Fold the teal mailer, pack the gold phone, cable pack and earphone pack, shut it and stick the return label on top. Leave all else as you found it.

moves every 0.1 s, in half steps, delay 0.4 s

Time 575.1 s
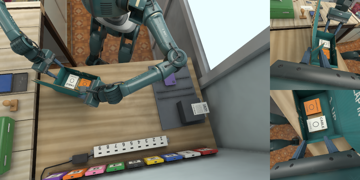C571 R415693339534594490473500404060e358623406 L452672304427565521527500596023e556637331

hold
hold
R492500503500500500500
R482478504500500496500
R465462508494500482500
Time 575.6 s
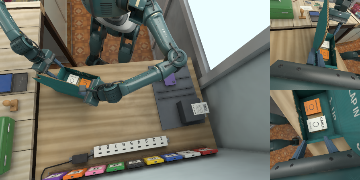C571 R415693339534594490473500404060e358623406 L452672305427565521527500596006e556637331

R449460511491500471490
R444466502491500467500
R446468483491500467500
R452470465491498467500 L500502498500500500500
R455470450491498467500e505528485
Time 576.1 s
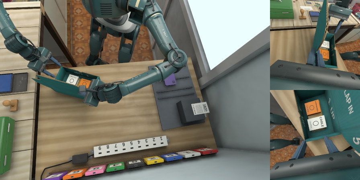C571 R411689339539592489473500404060e355623411 L451672305426564521527500596006e556637331

R457468436491500469500e518524462
R460470426491500473500e531516445
R468476421494500484500e545510427
R478480416e563504409
R501484428e563496423
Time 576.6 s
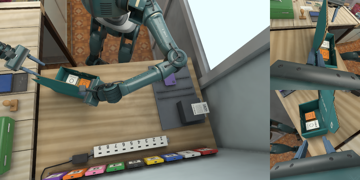C571 R396680334565574482474500404050e351632418 L451672305426564521527500596006e556636331

R531492447
R538496480
R532498519
R538498538
R546500540
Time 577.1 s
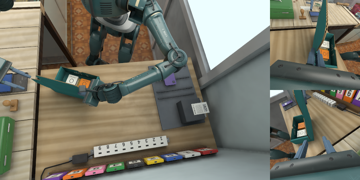C571 R390674313574564480474500403050e364634398 L451672305426564521527500596006e556636331

R555500531
R558500520
R555500507
R552500495502502500460
R542502482502500500460
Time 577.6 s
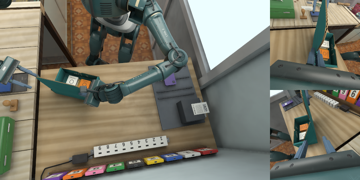C571 R399673317574565480474500403050e360633403 L452672304426564520526500597006e557636332

R531502473500500498460
R520502478500500498464
R514500497500500500500
R511500507
hold
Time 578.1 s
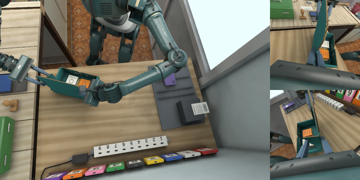C571 R412673318574565480474500404036e360633403 L451672304426564521527500596006e556637332

hold
hold
R508500499500504500500 L503502490500502500500
R514498499500510500500 L508500483500508500500
R516498496500512500500 L512500479500510500500
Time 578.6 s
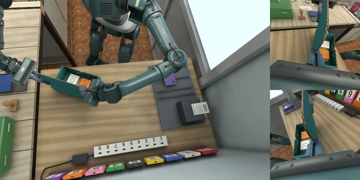C571 R415673316574564480473500404006e361633401 L452672305427564522529500596006e556637331

R516498496500510500500 L510500481500508500500
R510500499500506498500 L507500487498504500500
hold
hold
hold
